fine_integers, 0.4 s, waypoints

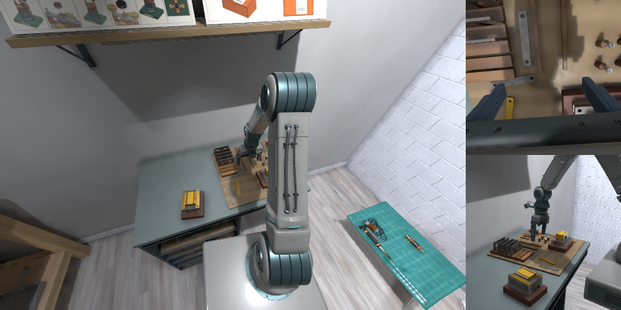R 541 -41 97, 7 1 -100, 14 -99 0, 108. Base. Camera 2 136 749, 67 -11 -73, -17 -99 0
54101,-4139,9660,-31245,-2175,-1143,10781,0,0,0

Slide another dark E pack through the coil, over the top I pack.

58856,7476,9850,-31083,-2342,-2337,10781,2,0,-2
